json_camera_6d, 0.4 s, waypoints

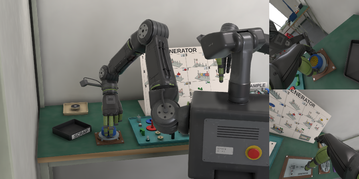R 351 -58 1822, 1 94 34, 17 -34 92, 96, tips 15 -12 123, 21 106 124, 4 106 125, -13 107 122, -28 104 102. L -103 158 1754, 1 94 34, -12 -34 93, 50, tips 10 -13 124, 25 -77 126, 7 -79 125, -10 -40 59, -21 -40 53. Base. Camera 1571, -1 -94 -34
{"right": {"position": [0.351, -0.058, 1.822], "rotation": [-0.985, -0.052, 0.165, 0.173, -0.338, 0.925], "gripper": 0.096, "thumb": [0.015, -0.012, 0.123], "index": [0.021, 0.106, 0.124], "middle": [0.004, 0.106, 0.125], "ring": [-0.013, 0.107, 0.122], "little": [-0.028, 0.104, 0.102]}, "left": {"position": [-0.103, 0.158, 1.754], "rotation": [-0.992, 0.049, -0.113, -0.123, -0.338, 0.933], "gripper": 0.050, "thumb": [0.010, -0.013, 0.124], "index": [0.025, -0.077, 0.126], "middle": [0.007, -0.079, 0.125], "ring": [-0.010, -0.040, 0.059], "little": [-0.021, -0.040, 0.053]}, "base": [0.000, 0.000, 0.000]}

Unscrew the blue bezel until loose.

{"right": {"position": [0.352, -0.058, 1.822], "rotation": [-0.985, -0.053, 0.165, 0.173, -0.339, 0.925], "gripper": 0.096, "thumb": [0.015, -0.012, 0.123], "index": [0.021, 0.106, 0.124], "middle": [0.004, 0.106, 0.125], "ring": [-0.013, 0.107, 0.122], "little": [-0.028, 0.104, 0.102]}, "left": {"position": [-0.102, 0.157, 1.754], "rotation": [-0.522, 0.297, -0.800, -0.853, -0.177, 0.491], "gripper": 0.035, "thumb": [0.019, -0.034, 0.121], "index": [0.022, -0.066, 0.123], "middle": [0.006, -0.067, 0.122], "ring": [-0.010, -0.042, 0.056], "little": [-0.021, -0.041, 0.051]}, "base": [0.000, 0.000, 0.000]}
